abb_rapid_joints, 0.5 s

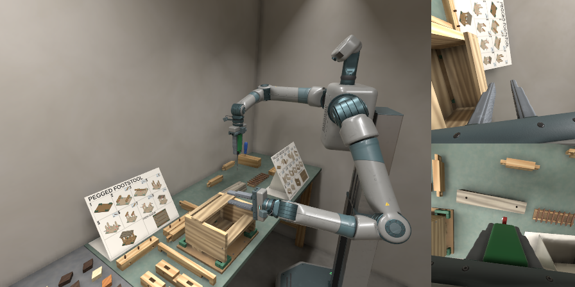R joints 91 27 -103 102 89 -79 96, 584 -107 314, -2 -3 -100, -37 -93 3, 42. L joints -26 27 12 119 86 -19 33, 515 358 260, 94 -32 -11, 10 -4 99, 34. Torso joints 930. Base. Camera 307 1312 823, 27 -91 -31, -96 -29 1
T_ROB_R: MoveAbsJ [91.3,27.5,-103.0,102.0,88.9,-79.3,96.3], vmax, fine, tool0;
T_ROB_R: g_MoveTo 41.8;
T_ROB_L: MoveAbsJ [-26.4,27.2,12.3,118.6,86.4,-18.9,32.7], vmax, fine, tool0;
T_ROB_L: g_MoveTo 33.6;
Set_torso [929.6];
Set_base [0.0,0.0,0.0];

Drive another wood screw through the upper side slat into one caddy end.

T_ROB_R: MoveAbsJ [92.6,11.8,-100.2,91.6,91.1,-80.9,100.5], vmax, fine, tool0;
T_ROB_R: g_MoveTo 31.5;
T_ROB_L: MoveAbsJ [-26.5,27.2,12.4,118.7,86.4,-18.9,32.8], vmax, fine, tool0;
Set_base [0.1,0.0,0.0];
